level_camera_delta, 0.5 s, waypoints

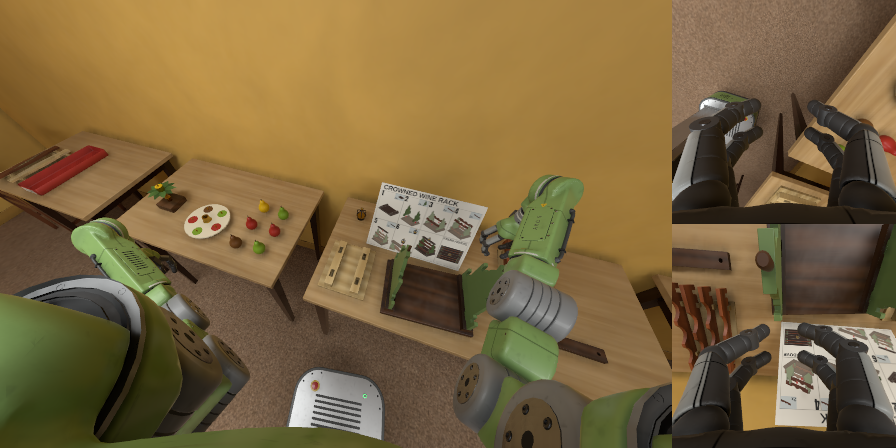R 513 621 381, 0 100 0, -97 0 25, 30, tips 18 -23 146, 18 23 146, -18 24 146, -18 -24 146. L -564 696 309, 0 100 0, -15 0 99, 51, tips 18 33 147, 18 -34 147, -18 -34 147, -18 34 147. Base. Camera 911, 0 79 62, 100 0 0

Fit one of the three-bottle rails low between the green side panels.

R498499500500500500475t500515496i500479493m500480494r500520494 L498501500500500500501t500500500i500499500m500499500r500501500 B503492500
